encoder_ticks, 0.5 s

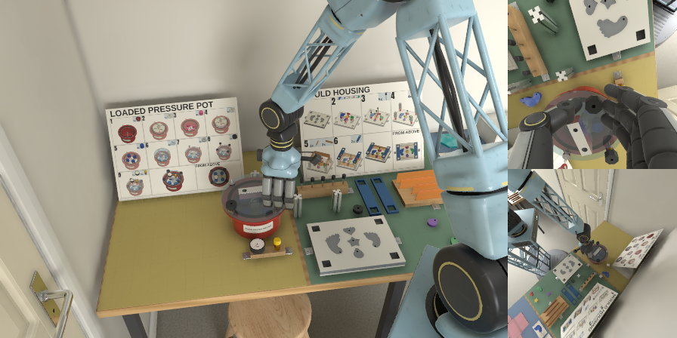R joints 38 33 16 118 -17 31 -120, 574 -239 143, 0 0 -100, -34 94 0, 35, tips 0 -30 176, 30 28 178, 0 28 178, -30 28 178. Torso joints 559. Camera 137 536 974, 43 -64 -64, -85 -53 -4
2482,2425,2231,3393,1854,2400,687,35,0,-30,176,30,28,178,0,28,178,-30,28,178,559

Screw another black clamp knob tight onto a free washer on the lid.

2401,2418,2132,3392,1955,2392,987,10,0,-9,168,30,18,175,0,15,175,-30,17,175,559
